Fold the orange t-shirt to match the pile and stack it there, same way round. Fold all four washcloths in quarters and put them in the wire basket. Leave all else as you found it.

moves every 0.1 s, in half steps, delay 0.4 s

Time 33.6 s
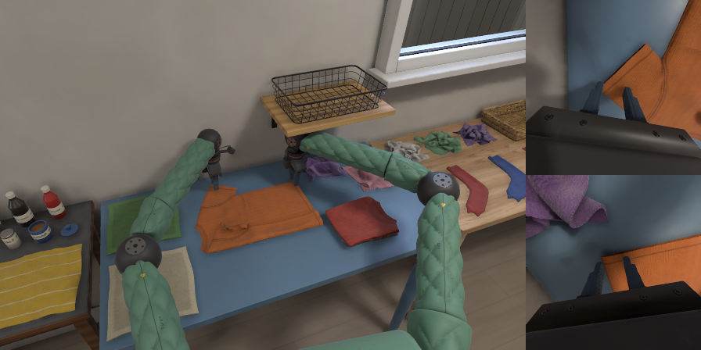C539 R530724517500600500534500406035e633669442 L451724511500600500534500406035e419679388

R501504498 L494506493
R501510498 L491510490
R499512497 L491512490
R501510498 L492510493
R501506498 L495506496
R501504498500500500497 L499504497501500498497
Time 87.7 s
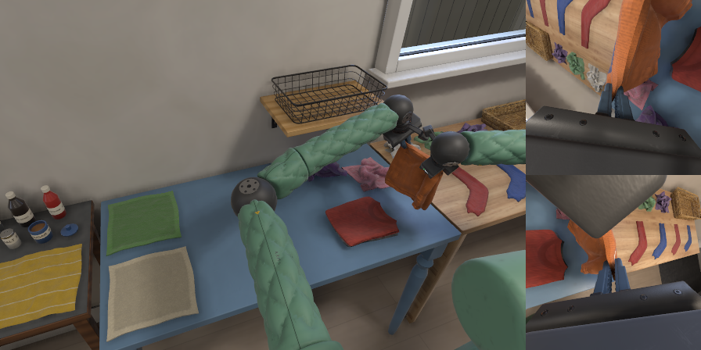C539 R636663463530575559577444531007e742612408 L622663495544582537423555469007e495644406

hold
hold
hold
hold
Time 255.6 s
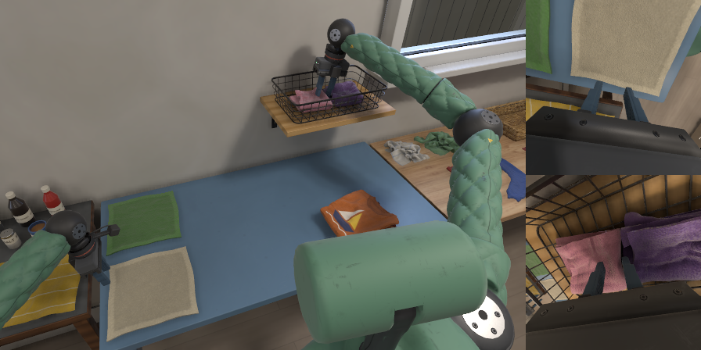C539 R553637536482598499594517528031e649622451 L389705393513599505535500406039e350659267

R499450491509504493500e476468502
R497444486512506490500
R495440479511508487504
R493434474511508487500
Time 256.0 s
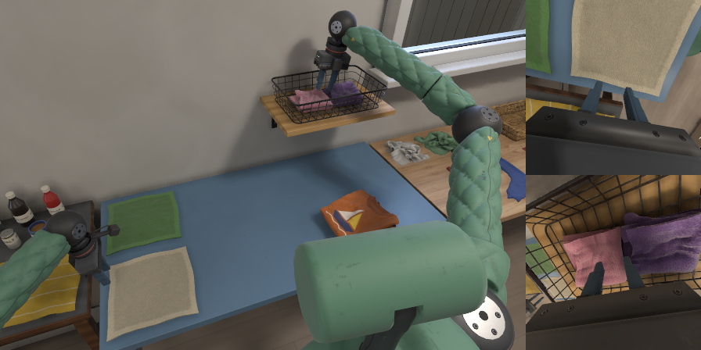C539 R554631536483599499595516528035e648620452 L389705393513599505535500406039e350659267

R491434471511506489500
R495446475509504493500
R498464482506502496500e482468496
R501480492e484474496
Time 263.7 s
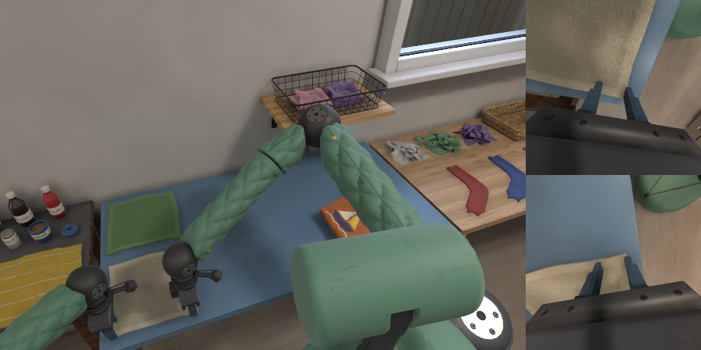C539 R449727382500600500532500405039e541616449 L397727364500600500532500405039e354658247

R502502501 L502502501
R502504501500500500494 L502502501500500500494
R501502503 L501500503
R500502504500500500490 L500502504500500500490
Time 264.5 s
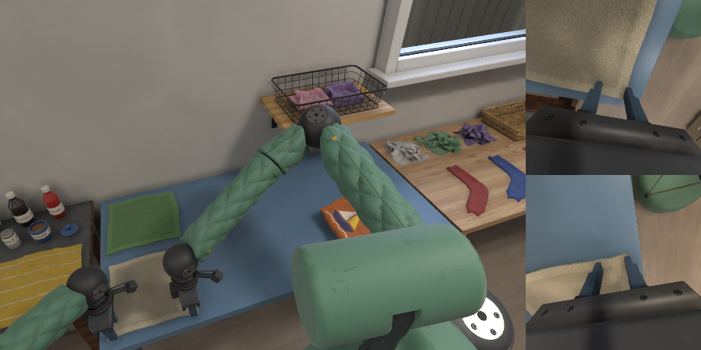C539 R449727382500600500532500405034e541616449 L397727365500600500532500405034e354658248

R500502504 L500502504
R500502504500500500494 L499502504500500500494
R500502504
R500502504500500500497 L499502502499500502497
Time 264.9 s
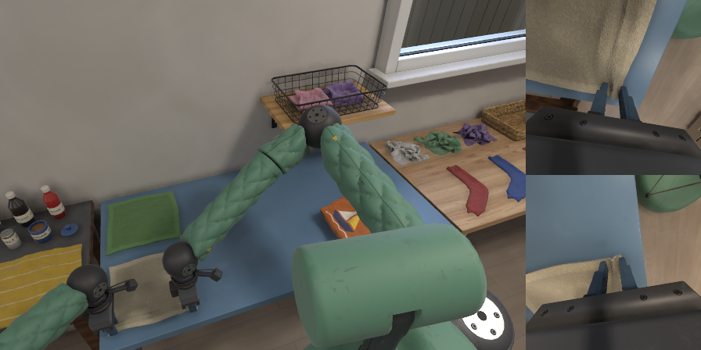C539 R449727383500600500532500405021e541616449 L397727366500600500532500405021e354659249

hold
R501502503 L501502503500500500500
hold
R501504503
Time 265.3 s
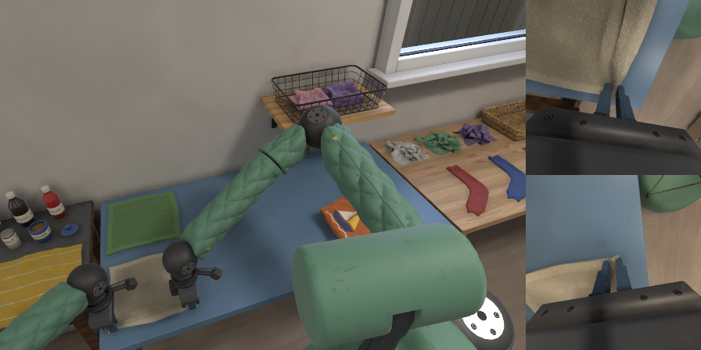C539 R449727384500600500532500405010e541617449 L397727367500600500532500405010e354659249

hold
R502502501
hold
hold
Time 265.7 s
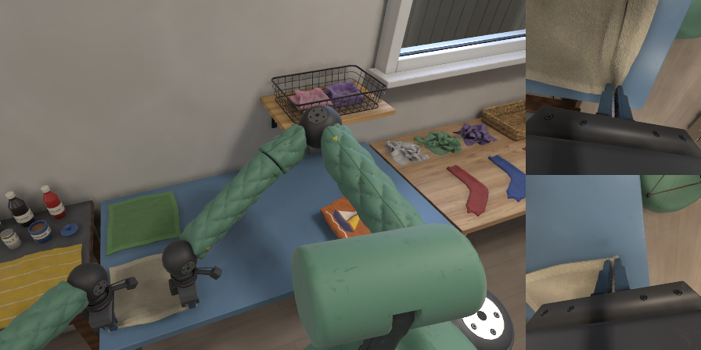C539 R448727384500600500532500405006e541617449 L397727367500600500532500405006e353659250

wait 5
R502504501
hold
hold
R502502501
hold
hold
R502504501
hold
R502502501
hold
hold
hold
hold
R502504501
hold
hold
R502502501
hold
R502504501
hold
hold
hold
R502502501
hold
hold
R502504501
hold
hold
R502502501
hold
R502504501
hold
hold
hold
hold
R502502501
hold
hold
R502504501
hold
hold
R502502501
hold
R502504501
hold
hold
R502500501
R502498501 L500498500498500499500
R502492501498502499500 L500490500
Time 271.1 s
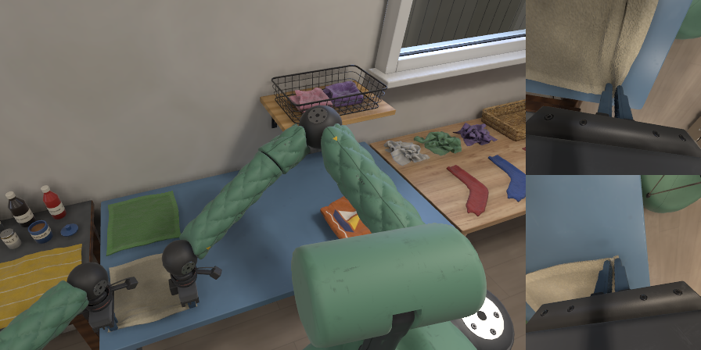C539 R448727384500600500532500405006e542617449 L397727367500600500532500405006e353659250

R503484503496502499500 L502484501496500499500
R503474503494500498495 L502474501494500500500
R500468504494500500500 L502468505494500500500
R499464508492500499500 L499464508493500497495
R499462515491500497500 L498462512491500497500
R497460520491500497500 L495460519491500497500
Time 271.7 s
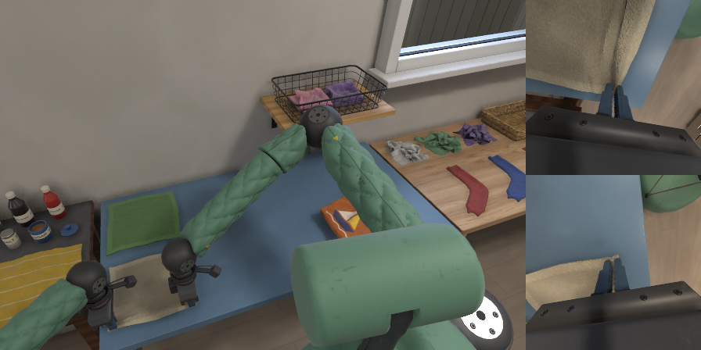C539 R448726385500600498531498405006e543617450 L396726368501600498532498405006e353659251

R494462523491500497500 L495462524491500497500
R492464527491500497500 L492462527491500497500
R493468531491500497500 L491466529490500498500
R492470533491500497500 L490470533490500498500
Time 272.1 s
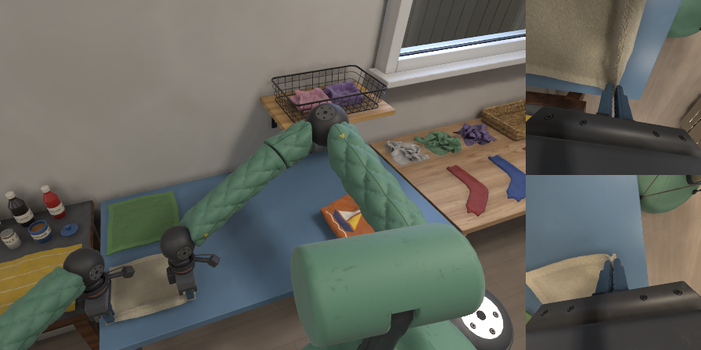C539 R448719387502600493531493405004e547617452 L396719369502600492532492406004e352659255

R491474535491500497500 L489474534491500497500
R490478539491500497500e505522508 L489478536491500497500
R488482543491500497500e502524507 L488482538490500498500
R488488543491500497500e498526506 L489488541490500498500
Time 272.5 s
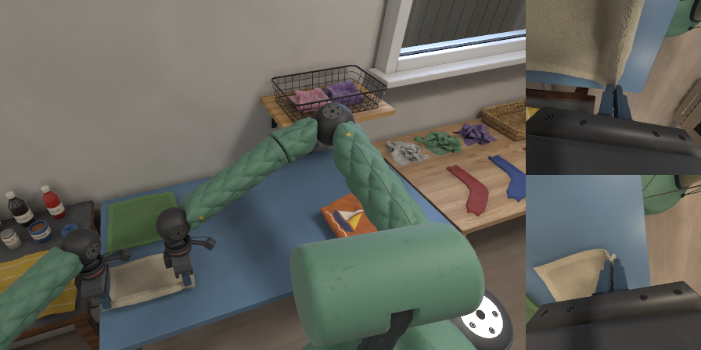C539 R446712393504599486531486406004e551618454 L394712375505599486532485406004e351660264

R488492543489500496500e496528505 L488492543490500498500
R488498543489500496500e493534506 L487496542490500498500e499506561
R488502543491500497500 L487500540491500497500
R489504541491500497500 L488504538491500497500
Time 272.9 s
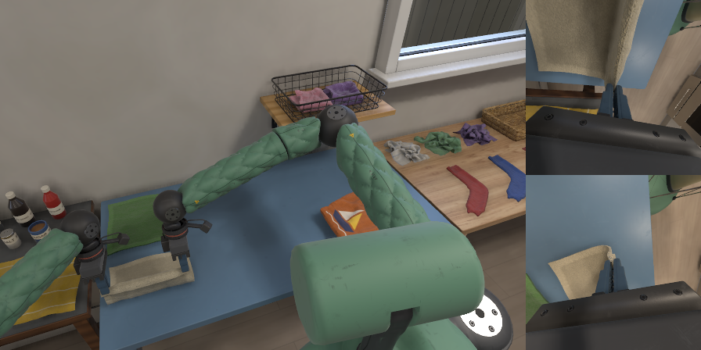C539 R443708400506598480531479407004e554620455 L391708382507598480531479407004e350662275

R489508541490500498500 L488508538490500498500
R491514537491500497500 L489512536490500498500e504502557
R491518537491500497500 L491516535491500497500e504492553
R493520531491500497500 L491520531491500497500e506496553
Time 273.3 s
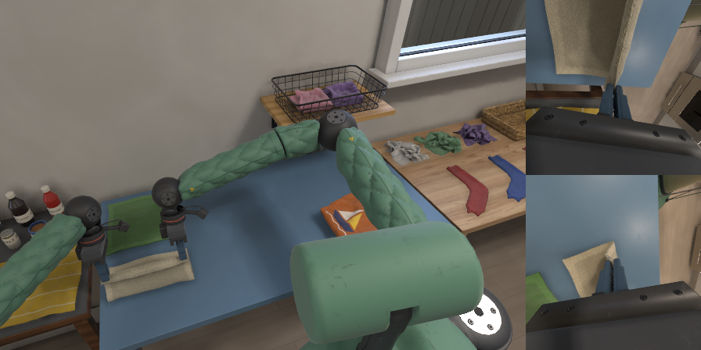C539 R440707410509596472530471409004e555625457 L388707392509596472531471409004e350663287

R493524530491500497500 L492524527490500498500e506500551
R493526525493500497500 L494526523492500499500e506492547
R495528519493500497500 L495526519492500499500e506498541
R499526515493500497500 L497526514493500497500e507496543
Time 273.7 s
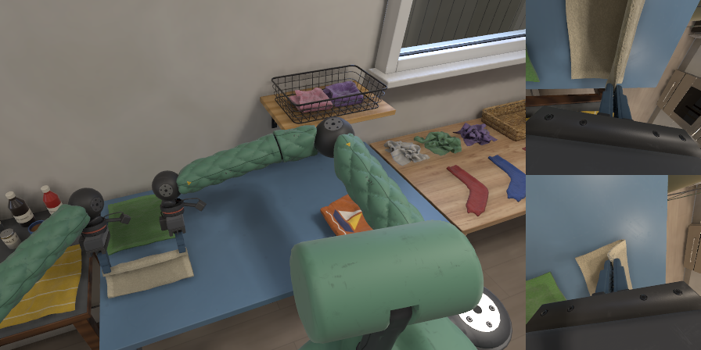C539 R437710420511593465529463412004e554632458 L385710401512593465530463412004e351662297

R500526511493500497500 L498526510493500497500e506490536
R501522509493500497500 L498520506493500497500e506496534
R502520505494500498500 L499518504494500500500
R501512503496500499500 L502514501496500500500
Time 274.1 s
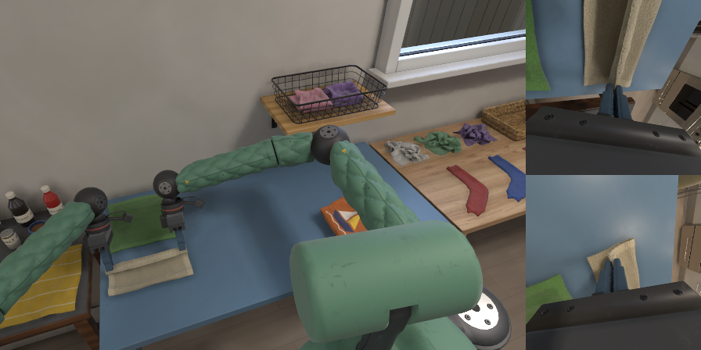C539 R435717425513590459528457414004e552639458 L383717407513590459529457415004e352661305

R503512499496500499500 L503512499496500499500
R503506499 L501504498
R503502499 L501502498
R503500499
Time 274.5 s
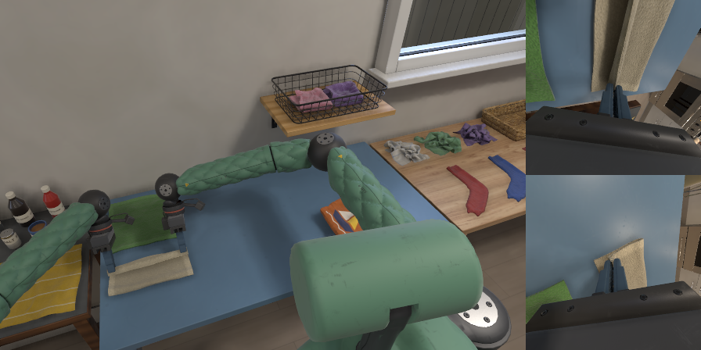C539 R435722427515588455528452417004e550644458 L383722408515588454528452417004e352659309

hold
hold
hold
R503494499498500499510 L502494501499500502510
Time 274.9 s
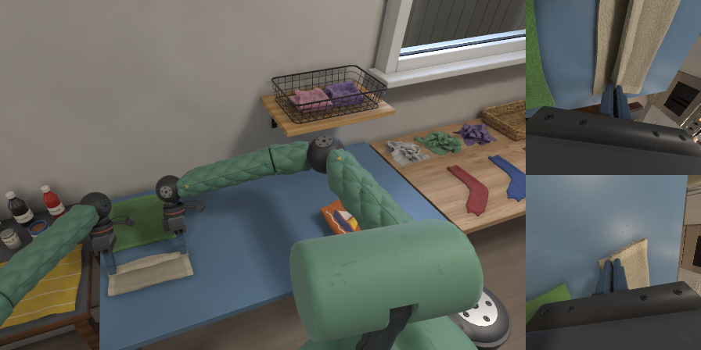C539 R434724428515587453527451417004e550646458 L383724408516587453528450418004e353660310

R502492501498500499511 L501492503499500502511
R503492503 L500490504
R502490505500500500510 L500490504500500500507
R499492508 L500492506
R498494510502500501500 L499494508
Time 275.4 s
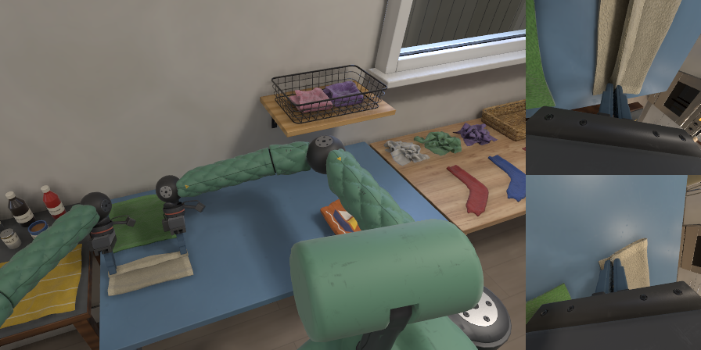C539 R434724428515587452527450418004e550646458 L383724409516587453528450418013e353660310

R498496512506500502500 L497494514504502501500
R496496516507500503500 L496496518507502503503
R495498519509500503500 L495496519509500503500
R494498523509500503504 L494498521509500503500
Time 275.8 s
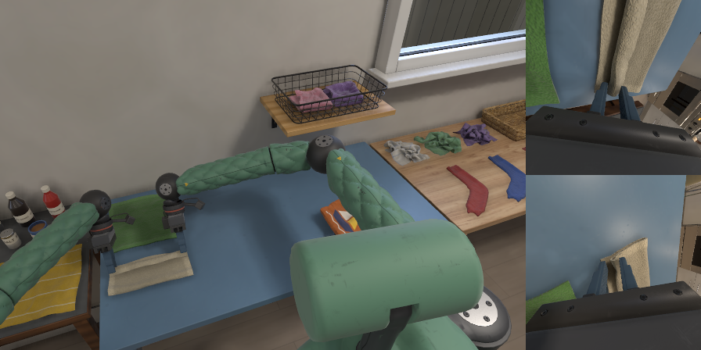C539 R434723429515587452527450418022e550646458 L382723410516587453528450418022e353660311

R495498519509498503500 L495498519509498503500
R496496518509498503507 L496496518511498504504
R497490514512496507500 L498488512512494507500
R498480510512492507500 L499478508512490509503
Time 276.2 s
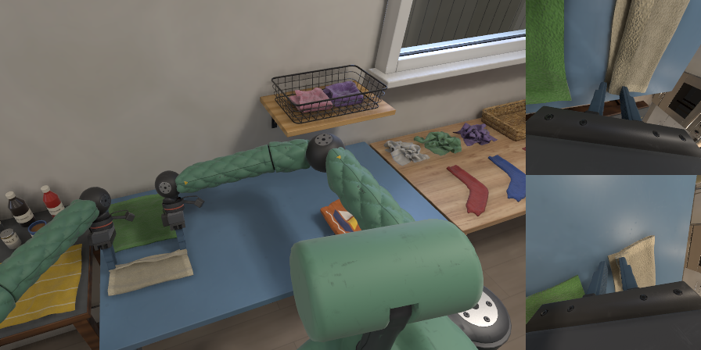C539 R433723433514589457528455415022e549644457 L381723414514589457529455415025e353660313

R500472506514490507500 L499468508514486509500
R499468504514490507505 L501464509514486509500e499490497
R500468504512490509500 L502470505514486509500e499490497
R503472503512488509500 L501478503512484509503e498496493
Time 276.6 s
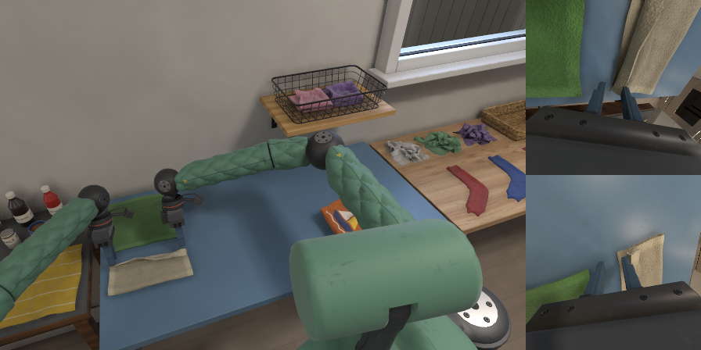C539 R431723437512592463531462413029e549642457 L380723417512592464532462413029e353660312

R510476502510480508500 L501486498508476507500e498498493
R515476501508472507500e499488497 L505490493505466504500
R525480501504470506500 L506492489505462504500
R534478500506470507503 L505492487505462504500
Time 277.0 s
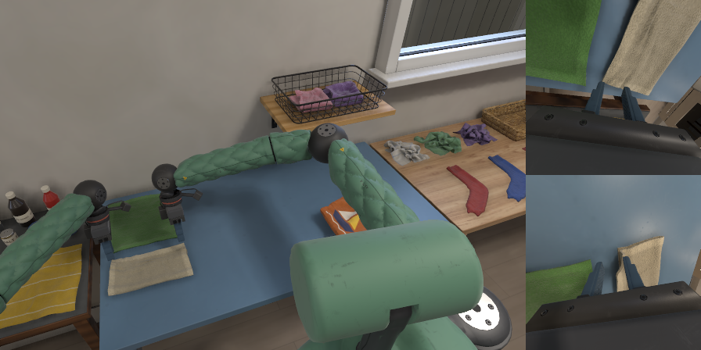C539 R431716438509596475540473412034e550635457 L379716419508597475544474414035e352657309

R543480499506470507500 L506494483506464502500
R549478499507470505500 L509494482506464502503
R556482499505470504500 L508494478503462503500
R562482500504470506500 L508494478503462503504
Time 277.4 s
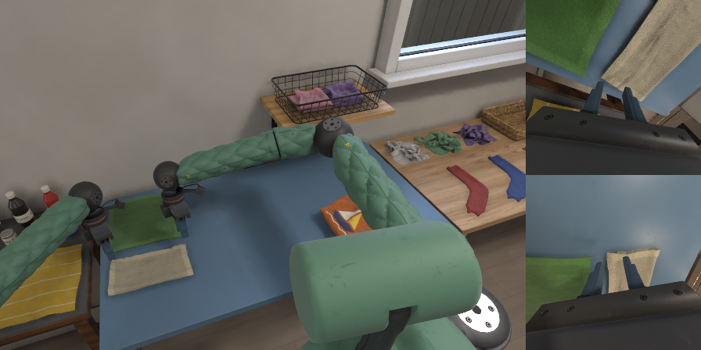C539 R434713439508598481556480420034e553631457 L379715418510598481562479425035e351656304

R566482501506470507500 L508494478505462504500
R568480502506470507503 L510494478505462504500
R570482501506468507500e557490508 L509494476506462502500
R570486501504468506500 L508496478506462502500
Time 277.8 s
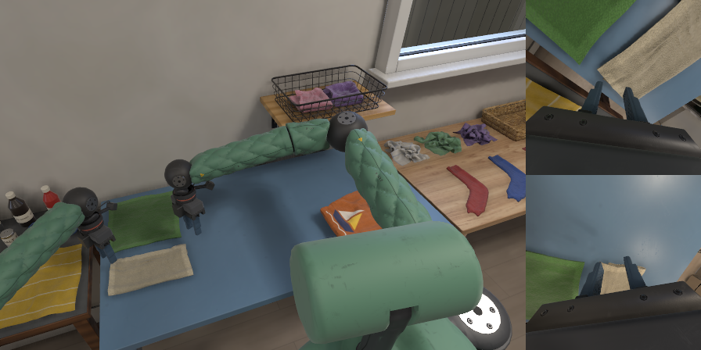C539 R445709438507599488575486436037e563627459 L381714414512599488583483447039e350656297

R568486502505470504500 L508496479503462503503
R567488504507470505500 L509496482503464503500
R564488505506470507500 L508496484505464504500e500498483
R561490503504472506500 L507498486506464502500e500496483
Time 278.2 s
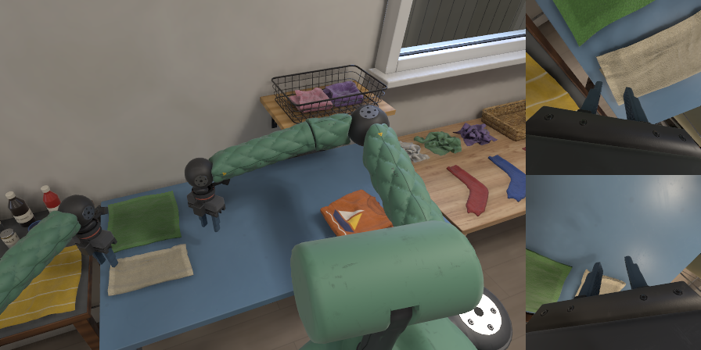C539 R459705439504600494589494454040e578624462 L382714409512599496595487472039e350656289

R559492503501474503500 L506500489502468501500
R556494504500476500500 L503504491498474499500
R555494508500478500500 L503510493498476499500
R557494506500478500500e546504498 L505514493498476499500
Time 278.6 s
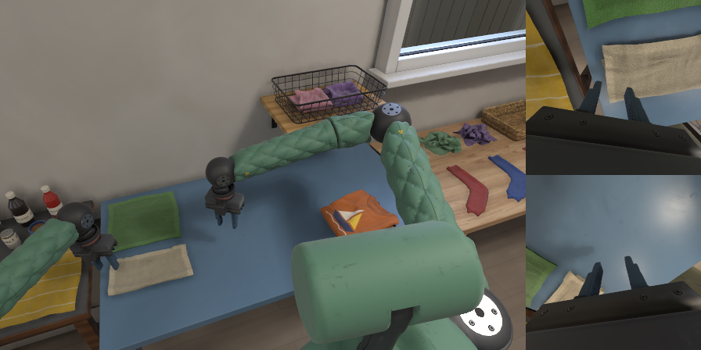C539 R473703440501600499597499475040e593623463 L383714406510599502599490499042e349656282

R554494505500480500500 L505512493498478499500
R544494503500482500500 L505510493498482499500
R533496504501488498500 L504510495498488499500
R518496503501492498500 L503504499498494499500
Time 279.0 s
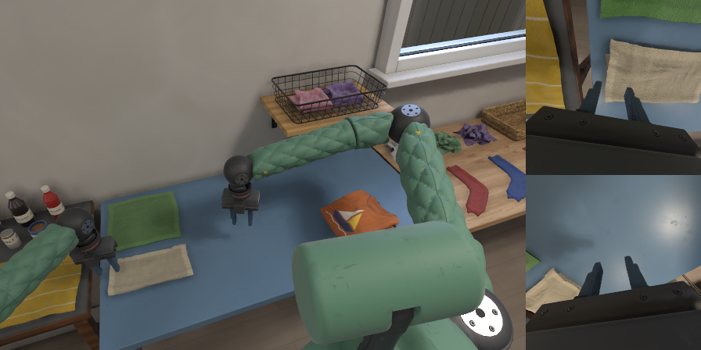C539 R485702441500600499600500493040e606624463 L384716404510599503598490519042e349656279

R510498502 L502500501500496500500
R504498500 L503498499
hold
hold
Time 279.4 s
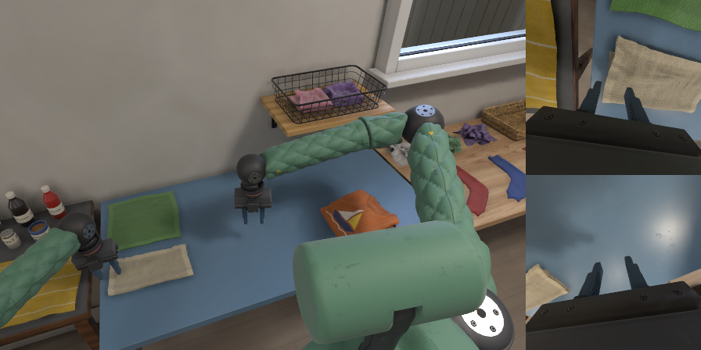C539 R493702441500600500600500504040e615624462 L384719403510599503595490531042e350657278

L502498501
L505510504
L505522508
L507528511
L507528511
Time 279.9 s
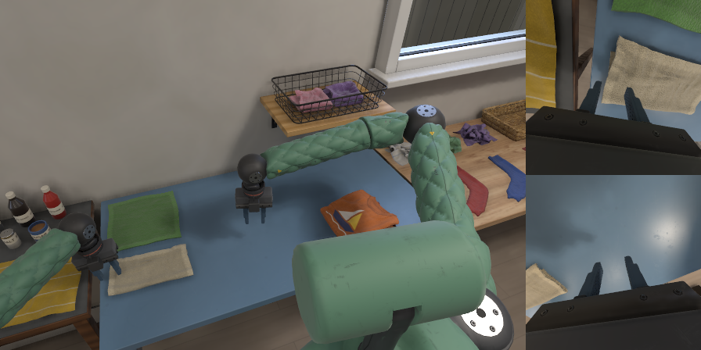C539 R494702442501600500600499505040e616624461 L384719403510599503594489532042e350657278

L505518504
hold
L503498499499500502497
hold
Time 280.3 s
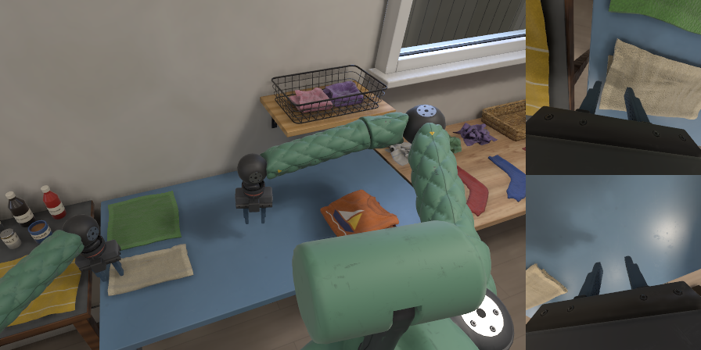C539 R493702442501600500600499505040e616624461 L385723405510599503594489532042e350658280

L502500501500500500500
L502502501
L503502499
L504502500500500500494
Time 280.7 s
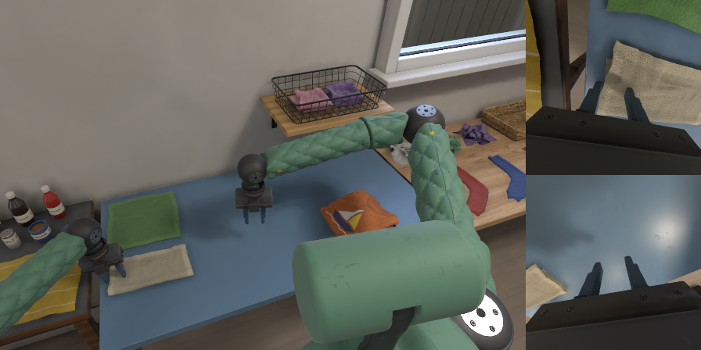C539 R493702442501600500600499505040e616624461 L385726405510599503594490532042e350659281

L506502500
L506502500500500500494
L506502500
L506502500500500500495
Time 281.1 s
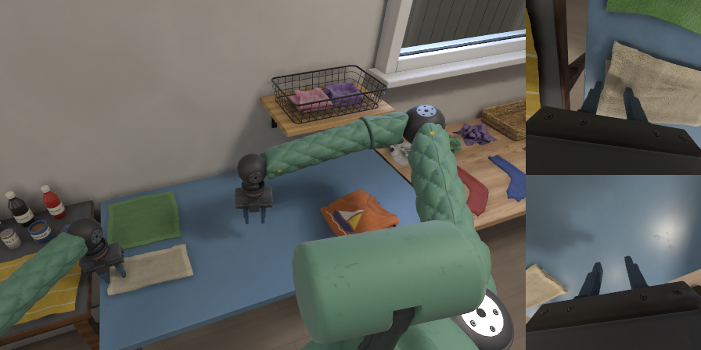C539 R493702442501600500600499505040e616624461 L385727406510599503594490532039e350659281

L508502501
L506502500499500502494
L506504500
L506504500500500500494
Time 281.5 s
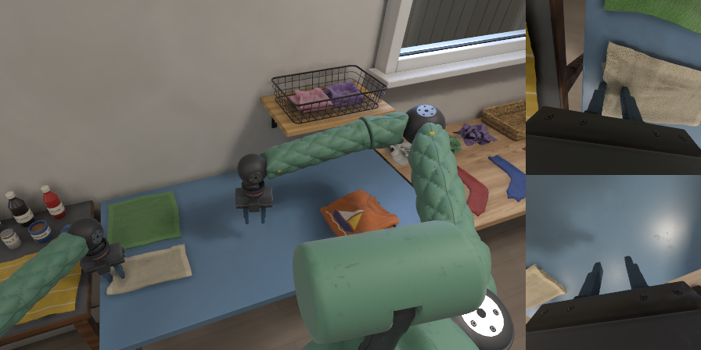C539 R493702442501600500600499505040e616624461 L386727406510599503594489532027e350660282

L507504498500500500500
L507504498500500500494
hold
L506504500499500502495
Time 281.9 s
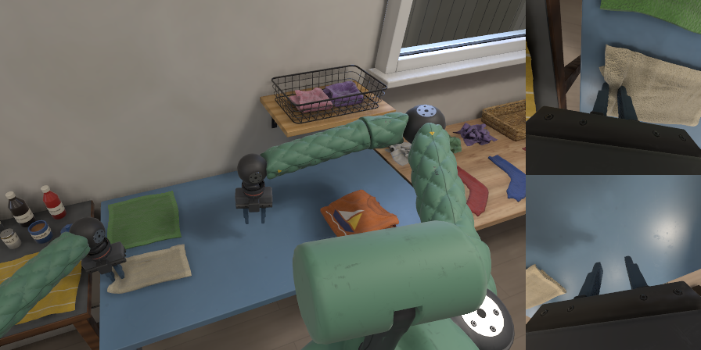C539 R493702442501600500600499505040e616624461 L387727406510599503594490532016e350660283

L504502500499500502495
hold
L503504497
hold
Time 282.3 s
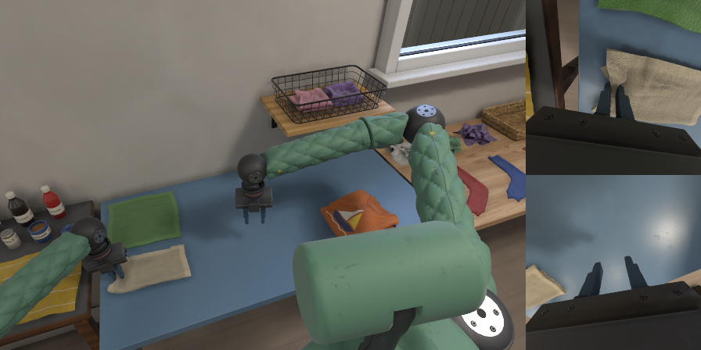C539 R493702442501600500600499505040e616624462 L387727406510599503594489532009e350660283

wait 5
L503498499
hold
L505494498499500504500
L505488498498500506500
L507480498498500506500
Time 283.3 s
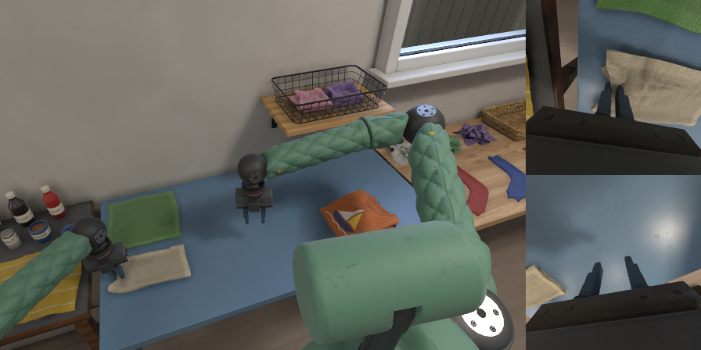C539 R493702442501600500600499505040e616624461 L388727406510599503594490532008e350660283

L508472501497500507500
L510466502497500509500
L516462504497500509500
L519462505496500511500
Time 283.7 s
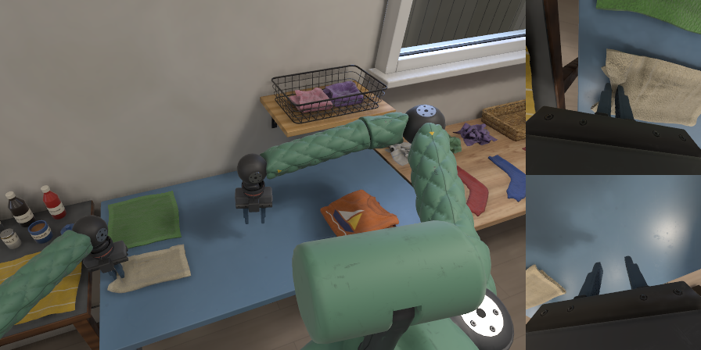C539 R493702442501600500600499505040e616624461 L388726406508600502595492532008e350659284

L525462507495500513500
L529464509495500513500
L533466510496500511500
L534468511496500511500
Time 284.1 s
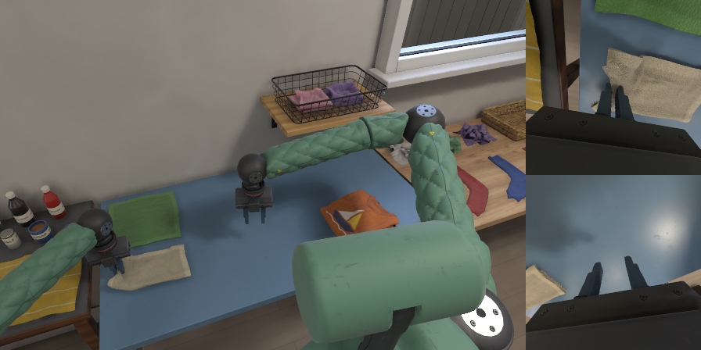C539 R493702442501600500600499505040e616624461 L390720407502600500595498532008e350658287

L537472509496500511500e503488548
L543476512496500511500
L545478512495500513500
L546484513495500513500
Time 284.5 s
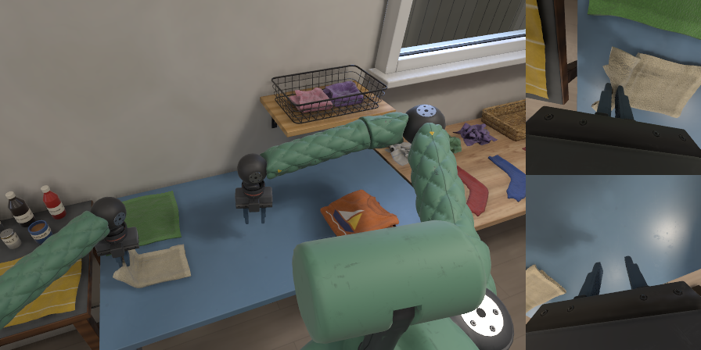C539 R493702442501600500600499505040e616624461 L395713409493600497595507532008e350656294

L546488513496500511500
L546492513496500511500
L545494512498500512500
L545498512498502512500e517496564
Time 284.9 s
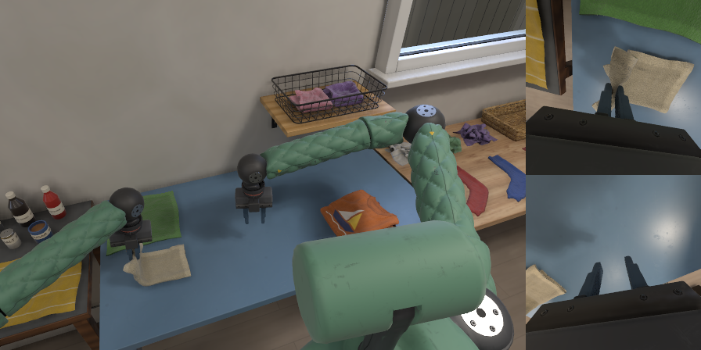C539 R493702442501600500600499505040e616624461 L404708411485599494594516532008e351653304

L546502513496502511500e518494566
Re495508502 L545506512496500511500e520484567
L542510513496500511500e522472566
L540512513496500511500e526464567
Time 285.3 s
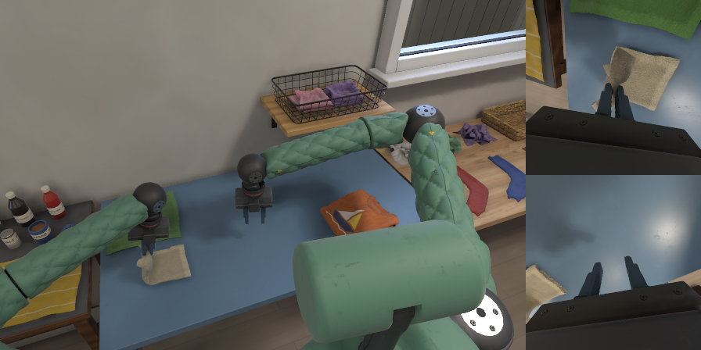C539 R493702442501600500600499505040e616624461 L413707414476597492592525531008e354653316

L537516509496500511500e529462566
L535520509496500511500e528462562
L531520509498500512500e531462561
L526524505498500512500e528480555
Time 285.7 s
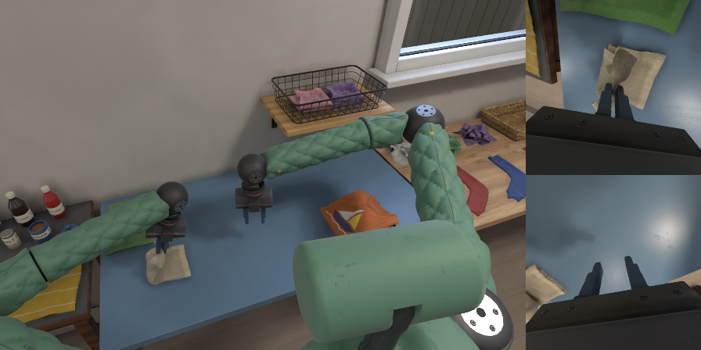C539 R493702442501600500600499505040e616623461 L422709417468594489589534530007e358648328

L522522504496500511500e527486553
L516524502497500509500e529482549
L512522502497500509500e523486541
L508518501497500507500e518500532
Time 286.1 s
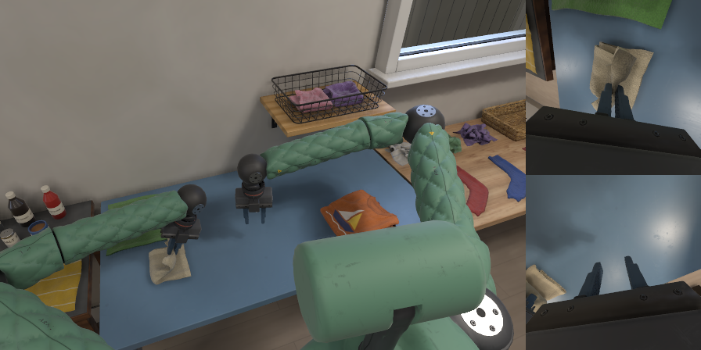C539 R494702442501600500600499505040e616624461 L429714420460591486586542529007e363639340

L506514500498500506500e514510526
L503512499498500506500e511508521
L501508498e512510519
L503504499499500504500
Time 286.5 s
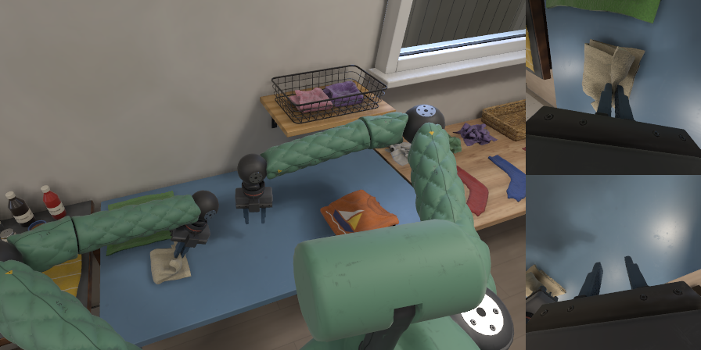C539 R494702442501600500600499505040e616624461 L432719421454587484583549528007e368635348

L503502499
hold
hold
hold
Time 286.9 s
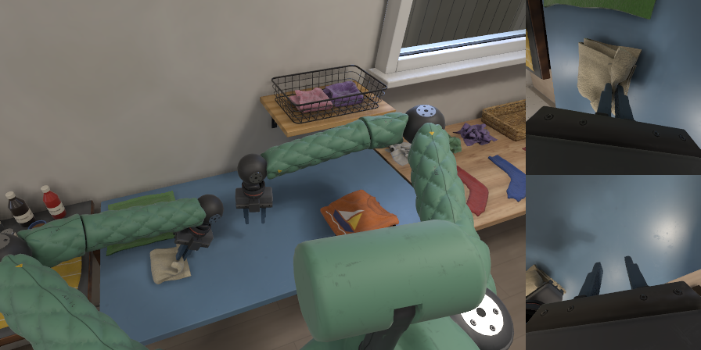C539 R494702442501600500600499505040e616624461 L433722421451585483581552527007e370635352

hold
hold
L499498497
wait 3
L503496499
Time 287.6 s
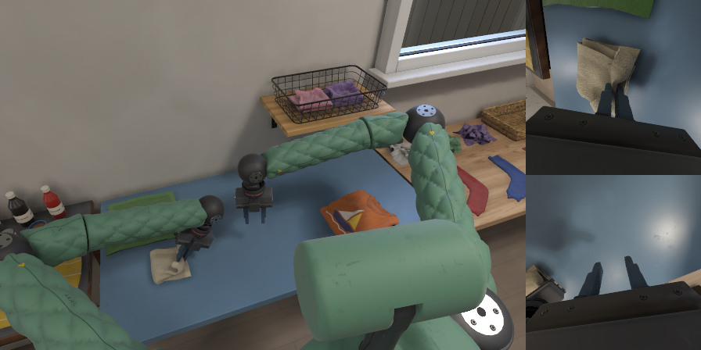C539 R494702442501600500600499505040e616624461 L433723421450585482580553527007e370635352

L504494500500500500508
L506494500
L508494501502500501515
L510494502
L514494503501500498500
